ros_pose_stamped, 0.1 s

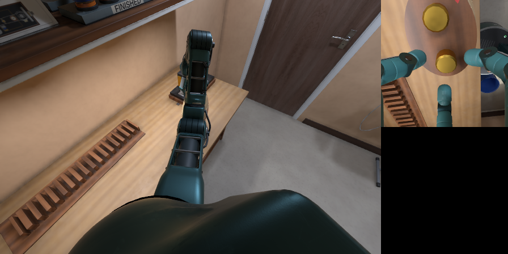R 513 -359 382, 0 -1 -100, -94 35 0, 49, tips 0 -33 152, 30 17 152, -28 16 152. Base. Head -36 54. Camera 90 -43 830, 48 -35 -81, -59 -81 0
pose: {position: {x: 0.5128, y: -0.3591, z: 0.3818}, orientation: {x: 0.572, y: -0.821, z: 0.002, w: 0.002}}
gripper: {position: 0.0495}
thumb: {thumb_x: 0.0000, thumb_y: -0.0325, thumb_z: 0.1521}
index: {index_x: 0.0299, index_y: 0.0173, index_z: 0.1521}
middle: {middle_x: -0.0277, middle_y: 0.0160, middle_z: 0.1521}
base: {forward: 0.0000, left: 0.0000, turn_left: 0.000}
head: {pan: -0.628, tilt: 0.941}

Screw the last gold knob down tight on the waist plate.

pose: {position: {x: 0.4861, y: -0.3828, z: 0.4037}, orientation: {x: 0.570, y: -0.822, z: 0.002, w: 0.002}}
gripper: {position: 0.0497}
thumb: {thumb_x: 0.0000, thumb_y: -0.0331, thumb_z: 0.1526}
index: {index_x: 0.0296, index_y: 0.0170, index_z: 0.1527}
middle: {middle_x: -0.0281, middle_y: 0.0163, middle_z: 0.1521}
